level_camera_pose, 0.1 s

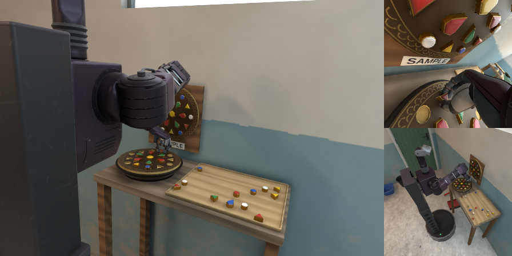R -108 361 974, 0 100 0, 99 0 12, 12, tips 13 27 105, 20 51 106, 5 51 105, -8 35 50, -18 34 46. Base. Camera 422, 2 25 97, 100 -7 0
R473590493500600500599500512012t500500500i500500500m500500500r500500500l500500500 B500500500

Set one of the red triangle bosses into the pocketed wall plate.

R474588493500600500599500512020t500495500i500505500m500505500
